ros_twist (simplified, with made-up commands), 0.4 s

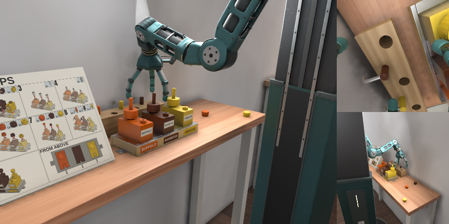R 220 -414 116, 0 1 -100, 56 83 1, 135, tips 0 -78 153, 62 36 154, -68 39 153. Base. Camera 705 587 397, -47 -83 -30, -88 48 4

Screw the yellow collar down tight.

twist: {linear: {x: -0.056, y: -0.008, z: 0.007}, angular: {x: 0.00, y: 0.00, z: 0.00}}
gripper: {position: 0.139}
thumb: {thumb_x: 0.000, thumb_y: 0.000, thumb_z: 0.000}
index: {index_x: 0.021, index_y: 0.012, index_z: -0.006}
middle: {middle_x: 0.000, middle_y: 0.000, middle_z: 0.000}
cmd_vel: {linear: {x: 0.000, y: 0.000}, angular: {z: -0.003}}
